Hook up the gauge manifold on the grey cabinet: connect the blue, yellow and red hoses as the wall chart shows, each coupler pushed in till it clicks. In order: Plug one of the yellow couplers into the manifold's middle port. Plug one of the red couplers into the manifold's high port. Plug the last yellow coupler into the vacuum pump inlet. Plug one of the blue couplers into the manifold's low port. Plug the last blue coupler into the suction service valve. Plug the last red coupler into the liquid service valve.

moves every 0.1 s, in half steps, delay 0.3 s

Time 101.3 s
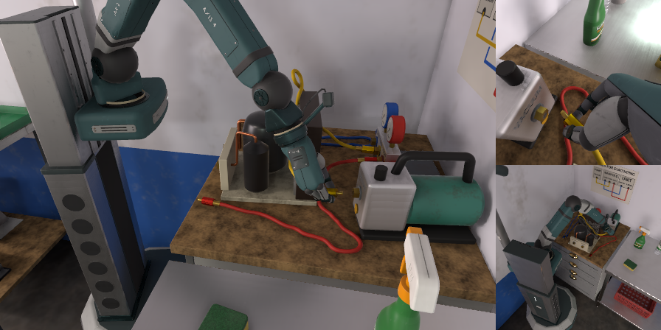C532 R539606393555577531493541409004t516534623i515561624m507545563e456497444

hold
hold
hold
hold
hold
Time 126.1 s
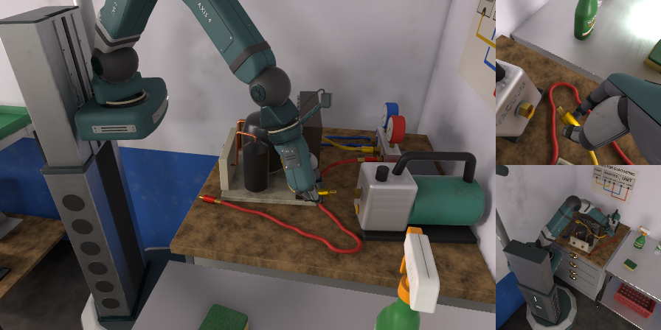C532 R536606392548580535491544411004t517534624i516561625m506545563e457498443

hold
hold
hold
R502502504499488507500
R504506507499478513500
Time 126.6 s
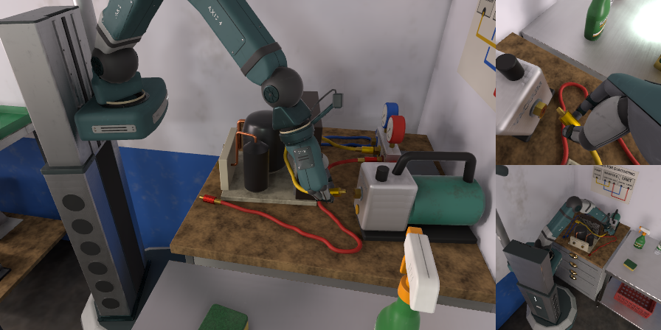C532 R539606393547581536492545411004t517534624i516561625m506545563e458498442

R516506507500480511500
R523504505502486507500
R517502502500492503500
hold
hold
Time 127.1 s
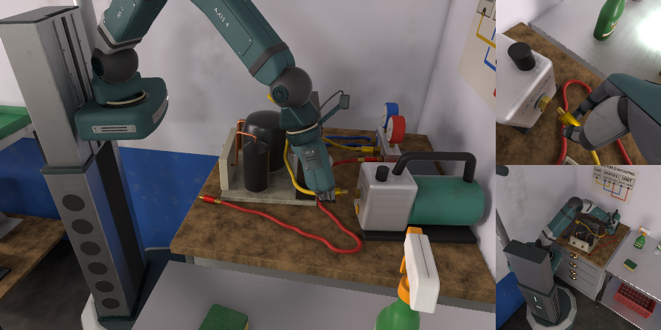C532 R541608394536584542500545411004t517534624i516561625m506545563e461501441

hold
R506502500
R510504498
R510504498500498500500
R508502500
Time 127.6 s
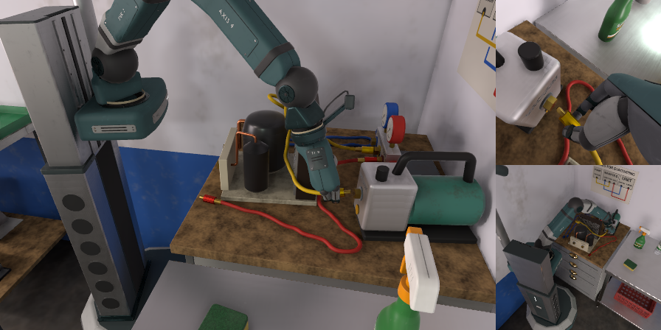C532 R542608394535584542501544410004t517534624i516561625m506545563e461502441

R508498500
R508498500
R508500500t497529487i506467483
R508500500
hold
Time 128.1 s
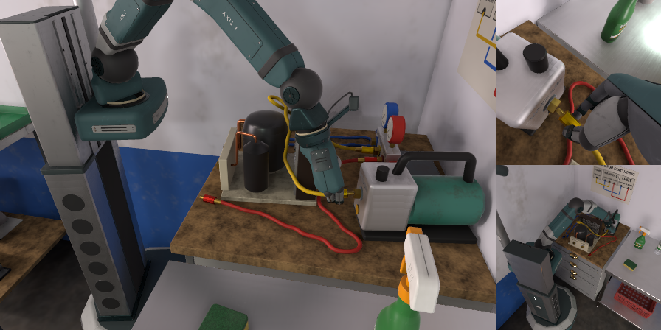C532 R544608394534584542501545411004t516534624i516561625m506545563e462503441

hold
R507498501500496503500
R507496498502494507500
R508494497505490510500
R510490495505488513500
R511488494506488514500
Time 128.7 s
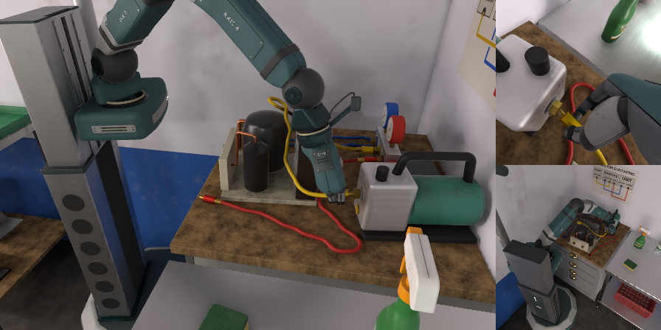C532 R544608393532584543501545411004t515534624i515561625m506545563e463504440

R508488494508488515500
R508488494508488515500
R510490495507488512500
R511492497506492508500
R510496498
